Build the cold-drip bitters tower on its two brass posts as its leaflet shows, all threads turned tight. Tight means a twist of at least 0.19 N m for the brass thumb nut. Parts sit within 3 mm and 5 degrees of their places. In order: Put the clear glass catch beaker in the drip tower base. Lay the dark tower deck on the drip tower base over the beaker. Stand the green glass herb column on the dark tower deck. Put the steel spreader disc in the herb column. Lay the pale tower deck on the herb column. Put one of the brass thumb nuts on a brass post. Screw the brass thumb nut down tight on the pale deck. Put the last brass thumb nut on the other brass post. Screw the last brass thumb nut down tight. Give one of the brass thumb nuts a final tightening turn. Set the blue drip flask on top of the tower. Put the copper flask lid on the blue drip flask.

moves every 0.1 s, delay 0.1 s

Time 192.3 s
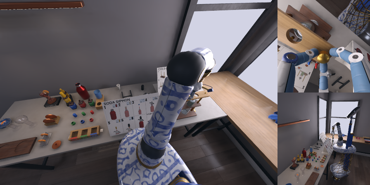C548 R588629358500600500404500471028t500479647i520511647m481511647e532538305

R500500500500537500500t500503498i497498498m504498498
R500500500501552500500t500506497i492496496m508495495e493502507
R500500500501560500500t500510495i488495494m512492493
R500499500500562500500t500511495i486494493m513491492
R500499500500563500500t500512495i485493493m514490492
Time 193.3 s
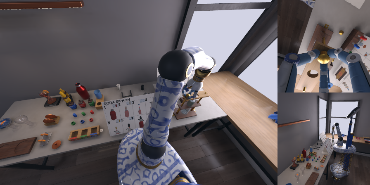C548 R588629358500600500498500600020t500482646i516509646m485509646e527540311

R500499500500562500500e489505513
R500500501500560500500
R499499501501552500500
R500499500501542500500
R500499500500536500500
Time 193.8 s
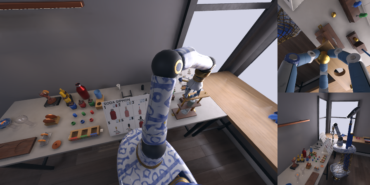C548 R588629358500600500589500545020t500482646i516509646m485509646e522543318

R500499501500534500500t500510496i487495494m512491493
R500499501500535500500t500509497i488497495m510491494
R500500501500533500500t500510496i486497494m511489493e492506510
R500500500500489500500t500511495i485497493m511487492
R500500499500475500500i485499494m511485492
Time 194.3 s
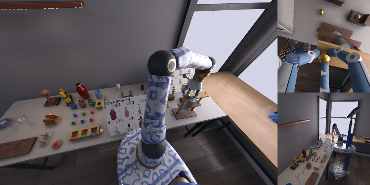C548 R589629358500600500600500492020t500482646i517506646m486512646e519545322

Rm512485492
hold
hold
R500500499500502500500t500514493i484495491m517485488
R500500499500505500500t500519490i478491487m523482484
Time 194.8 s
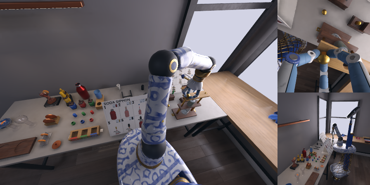C548 R589629358500600500599500514020t500482646i515508646m484510646e520544319

R500500499500508500500m524481483
R500499499500511500500t500519490
R500499499500513500500i477492487
R500500499500515500500i477493487m522480483
R500499499500516500500i476494487m521478483
